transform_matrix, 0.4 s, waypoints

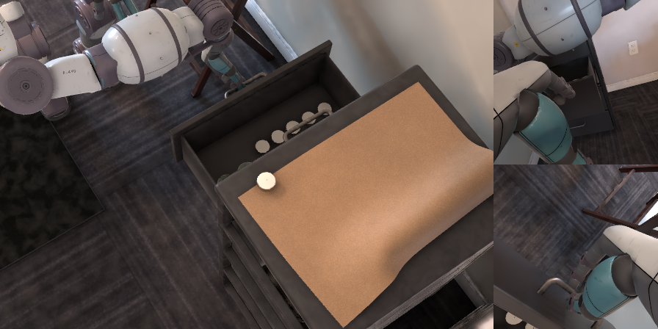R 555 281 538, 68 24 -69, -71 0 -70, 6, tips 21 43 153, 30 70 155, 6 71 154. L 308 89 644, 36 -16 -92, -92 -23 -31, 119, tips 22 14 152, 30 -130 154, 6 -130 154. Camera 1289 -234 2190, -30 23 -93, 55 83 3
right matrix: 0.164 -0.712 0.682 0.555 -0.972 0.003 0.237 0.281 -0.170 -0.702 -0.692 0.538; gripper: 0.006; thumb: 0.021 0.043 0.153; index: 0.030 0.070 0.155; middle: 0.006 0.071 0.154
left matrix: 0.161 -0.921 0.355 0.308 -0.959 -0.231 -0.164 0.089 0.233 -0.314 -0.920 0.644; gripper: 0.119; thumb: 0.022 0.014 0.152; index: 0.030 -0.130 0.154; middle: 0.006 -0.130 0.154

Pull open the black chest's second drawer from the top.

right matrix: 0.164 -0.714 0.680 0.552 -0.972 0.001 0.236 0.281 -0.169 -0.700 -0.694 0.537; gripper: 0.012; thumb: 0.022 0.040 0.153; index: 0.030 0.075 0.155; middle: 0.006 0.075 0.154
left matrix: 0.162 -0.921 0.355 0.308 -0.959 -0.231 -0.163 0.089 0.233 -0.314 -0.920 0.644
